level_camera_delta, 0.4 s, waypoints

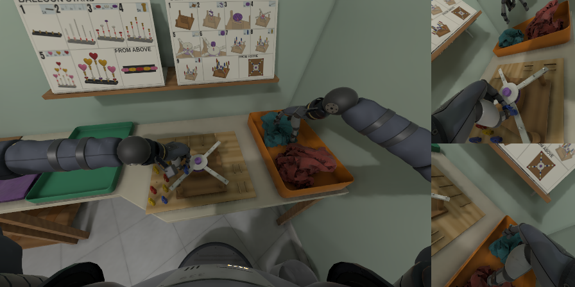R 286 413 436, -1 100 0, -32 0 95, 92, tips 15 -7 124, 24 101 125, 6 100 125, -10 40 66, -21 40 60. L -119 469 297, 3 100 1, -59 3 -81, 0, tips 15 -37 124, 16 -58 125, 7 -45 63, -10 -43 56, -22 -42 51. Base. Head 0 49. Camera 633, 0 75 66, 100 0 0

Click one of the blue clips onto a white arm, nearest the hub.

R500500500500500500501t500500500m500500500l500500500 L500506500500500500501t501488496i502511496m500500501r500501500l500500500 B500500500
